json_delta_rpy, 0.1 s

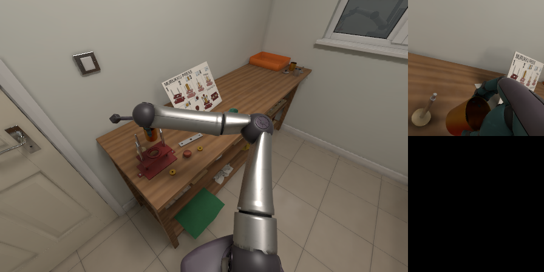R 619 225 178, 21 7 -97, 98 -6 21, 48, tips 15 15 124, 24 78 125, 6 77 125, -10 42 56, -22 42 51. Base. Camera 23 133 650, 70 -19 -68, -26 -97 0

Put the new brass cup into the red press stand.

{"arm": {"position": {"x": -11.4, "y": 0.5, "z": -2.6}, "rotation": {"roll": -1.2, "pitch": 3.1, "yaw": -2.4}, "grip": 0.35}}
